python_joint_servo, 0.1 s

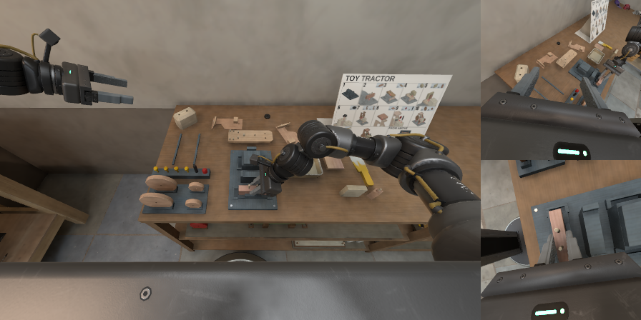R joints 63 30 -80 118 -66 -19 -103, 402 -48 834, 1 50 -87, 100 -1 0, 21. L joints 124 72 -123 109 -25 26 -95, 557 318 1125, 43 -75 -50, -86 -50 0, 80. Torso joints 728. Base. Head 0 55. Camera 122 0 1413, 57 0 -82, 0 -100 0
right.servo_j([1.093, 0.518, -1.404, 2.068, -1.151, -0.336, -1.796])
right.gripper.move(0.021)
left.servo_j([2.157, 1.252, -2.146, 1.904, -0.440, 0.459, -1.650])
left.gripper.move(0.080)
torso.move(0.728)
base.move(0.000, 0.000, 0.000)
head.move(-0.002, 0.959)

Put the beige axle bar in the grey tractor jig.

right.servo_j([1.093, 0.518, -1.405, 2.068, -1.151, -0.336, -1.795])
right.gripper.move(0.032)
